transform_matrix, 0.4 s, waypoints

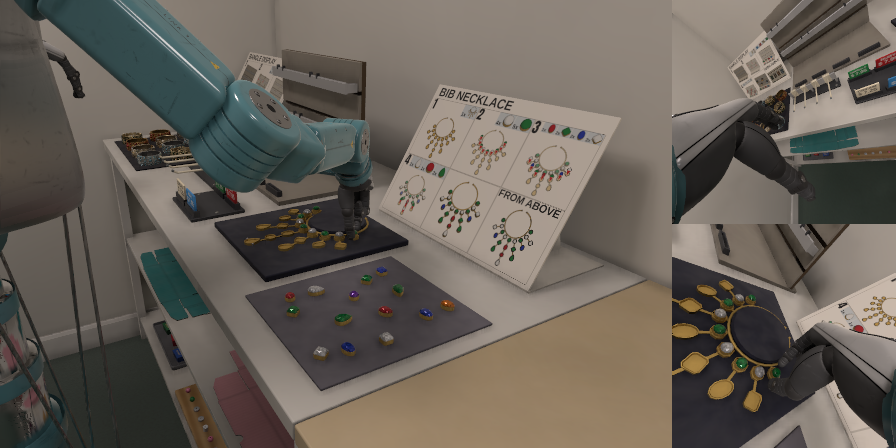R 501 -380 28, 0 0 -100, 98 18 0, 12, tips 15 28 124, 16 66 125, 7 43 67. L 372 283 238, 0 0 -100, -100 0 0, 96, tips 15 12 123, 21 -106 124, 4 -106 125. Base. Camera -297 -807 418, 80 47 -39, 51 -86 0
right matrix: -0.181 0.984 0.000 0.501 0.984 0.181 -0.001 -0.380 -0.001 0.000 -1.000 0.028; gripper: 0.012; thumb: 0.015 0.028 0.124; index: 0.016 0.066 0.125; middle: 0.007 0.043 0.067
left matrix: 0.000 -1.000 0.000 0.372 -1.000 0.000 0.000 0.283 0.000 0.000 -1.000 0.238; gripper: 0.096; thumb: 0.015 0.012 0.123; index: 0.021 -0.106 0.124; middle: 0.004 -0.106 0.125
base: 0.000 0.000 0.000

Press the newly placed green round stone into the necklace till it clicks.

right matrix: -0.181 0.984 0.000 0.516 0.984 0.181 -0.001 -0.377 -0.001 0.000 -1.000 0.044; gripper: 0.014; thumb: 0.015 0.026 0.124; index: 0.015 0.067 0.126; middle: 0.007 0.043 0.073
